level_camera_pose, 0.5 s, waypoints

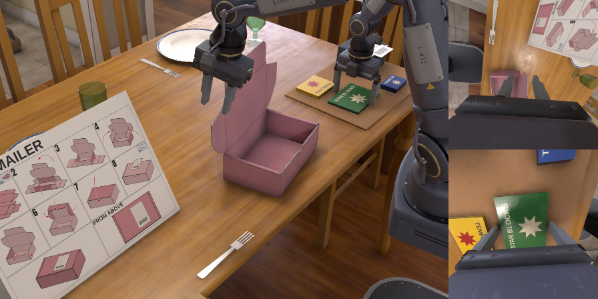R 383 916 1518, 0 100 0, 78 0 -62, 108. L -15 659 1056, -15 99 7, -86 -17 48, 40. Base. Camera 941, 0 59 80, 100 0 0
R596729629500600500578500438108 L496665514485599507414483548040 B500500500

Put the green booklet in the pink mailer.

R596730629500600500578500438105
